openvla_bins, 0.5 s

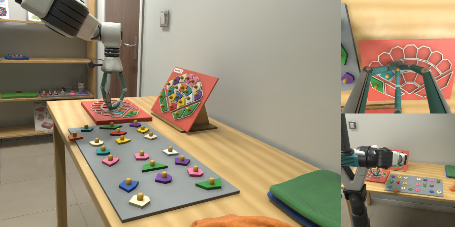R -240 -27 1203, -6 96 27, 9 -26 96, 8, tips 0 -11 199, 8 5 199, -9 4 199. Base. Camera 1125, 6 -96 -26

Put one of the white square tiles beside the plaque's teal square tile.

128 128 128 128 128 128 29 128 116 130 142 136 132 113 137 132 128 128 128
